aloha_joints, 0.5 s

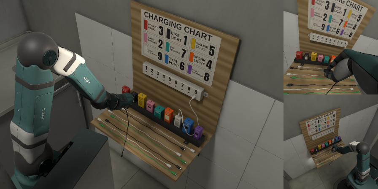R joints 102 13 142 -20 35, 0 -448 1106, 29 -28 -91, -63 -78 4, 0, tips 16 36 124, 16 56 125, 7 45 63. Torso joints 784. Base. Camera -458 323 1989, 32 -67 -67, -91 -42 0
[1.775, 0.229, 2.472, -0.350, 0.606, 0.00, 0.016, 0.036, 0.124, 0.016, 0.056, 0.125, 0.007, 0.045, 0.063, 0.784, 0.000, 0.000, 0.000]

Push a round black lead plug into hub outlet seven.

[1.775, 0.231, 2.469, -0.350, 0.605, 0.00, 0.017, 0.048, 0.120, 0.019, 0.045, 0.121, 0.007, 0.045, 0.062, 0.784, 0.000, 0.000, 0.000]
